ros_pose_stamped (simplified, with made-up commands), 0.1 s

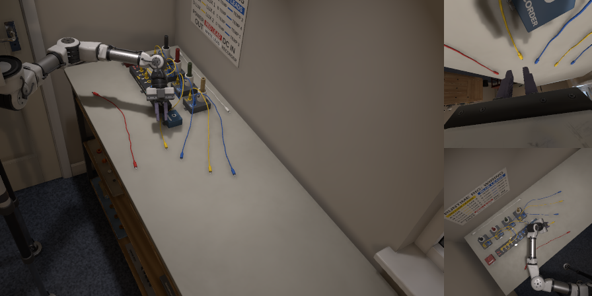R 758 -100 942, -21 -64 -74, 95 -31 0, 22. Base. Camera 228 -1294 2047, 42 59 -69, 86 -49 10
pose: {position: {x: 0.7581, y: -0.1001, z: 0.9423}, orientation: {x: 0.755, y: 0.547, z: -0.291, w: 0.213}}
gripper: {position: 0.0215}
base: {forward: 0.0000, left: 0.0000, turn_left: 0.000}

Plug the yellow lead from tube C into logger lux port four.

pose: {position: {x: 0.7554, y: -0.1177, z: 0.9223}, orientation: {x: 0.709, y: 0.572, z: -0.320, w: 0.261}}
